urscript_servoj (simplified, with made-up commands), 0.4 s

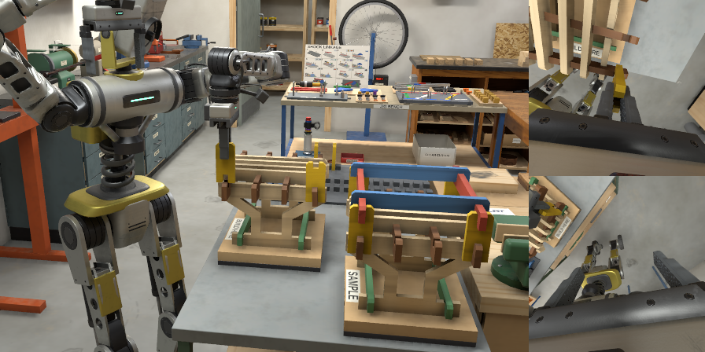R joints 152 44 -103 97 140 -114 60, 300 -200 491, 0 0 -100, 0 -100 0, 110. L joints 104 11 -85 85 104 -99 109, 426 -8 285, 0 0 -100, 55 -83 0, 12. Torso joints 473. Base. Camera 1329 -901 661, -62 71 -32, 75 66 1
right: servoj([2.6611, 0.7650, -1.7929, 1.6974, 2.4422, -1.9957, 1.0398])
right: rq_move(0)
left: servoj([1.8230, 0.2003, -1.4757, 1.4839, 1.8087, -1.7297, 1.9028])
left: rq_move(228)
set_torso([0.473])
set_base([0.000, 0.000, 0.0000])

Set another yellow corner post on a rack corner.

right: servoj([2.6604, 0.7646, -1.7931, 1.6965, 2.4416, -1.9958, 1.0391])
left: servoj([1.8026, 0.2031, -1.4849, 1.4911, 1.7966, -1.7157, 1.9031])
left: rq_move(255)
set_base([0.000, 0.000, -0.0001])
